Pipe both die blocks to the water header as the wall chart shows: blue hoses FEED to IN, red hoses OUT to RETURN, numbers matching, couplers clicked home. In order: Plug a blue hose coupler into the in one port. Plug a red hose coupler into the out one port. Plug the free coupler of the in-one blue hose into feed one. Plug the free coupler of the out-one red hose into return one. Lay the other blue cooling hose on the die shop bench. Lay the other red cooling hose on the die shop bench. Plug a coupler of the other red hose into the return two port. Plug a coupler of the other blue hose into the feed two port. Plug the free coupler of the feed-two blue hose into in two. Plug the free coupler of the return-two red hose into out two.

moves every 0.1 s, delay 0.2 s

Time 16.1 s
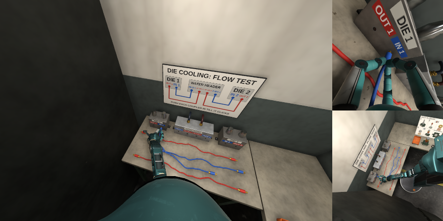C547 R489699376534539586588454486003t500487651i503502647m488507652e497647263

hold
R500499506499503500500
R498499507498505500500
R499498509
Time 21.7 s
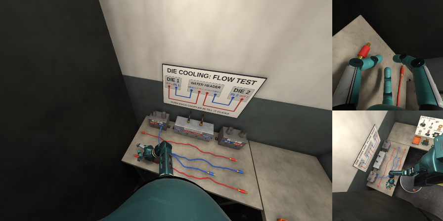C547 R453700337425546547527456586030t500477652i520512652m480512652e501647262

R515503480497484494500
R510504484498486495500
R502506489499490496500
R496507494499493497500
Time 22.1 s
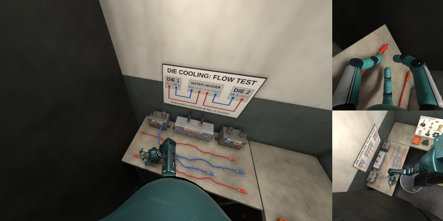C547 R460700328419553526501458591030t500477652i520512652m480512652e503646264

R496506497
hold
hold
hold
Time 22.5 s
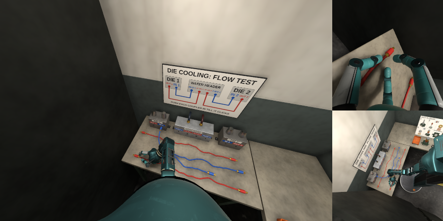C547 R459703325419556518492459591030t500477652i520512652m480512652e503646267

hold
hold
hold
R488504502500500498500
R479508504499500497500
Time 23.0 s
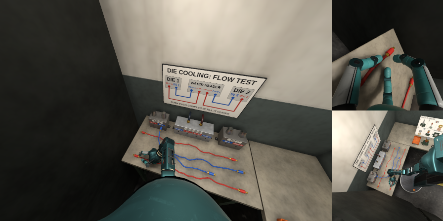C547 R459703325419556519492459591030t500477652i520512652m480512652e502646267

R479509504499500497500
R486507503
R492506502
R495504502t500503500i498499500m502499500
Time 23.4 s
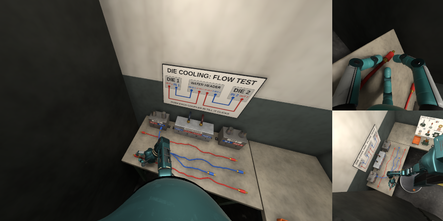C547 R452706326421559518491460591030t500477652i520512652m480512652e500645269

R497504500t500507500i493496500m507496500
R498505500t500502500i497498499m502499499
R499505500t500507497i489493495m510494495
R500505500t500513494i482490490m517490491
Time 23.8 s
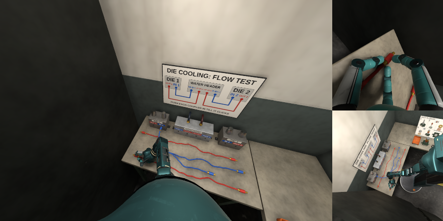C547 R450707327421559518491460591020t500483652i517510653m484509652e499644271

Rt500514494i482489490m518490491
Rt500511495
R500503500t500511494m515491491
Rt500512494m516491490
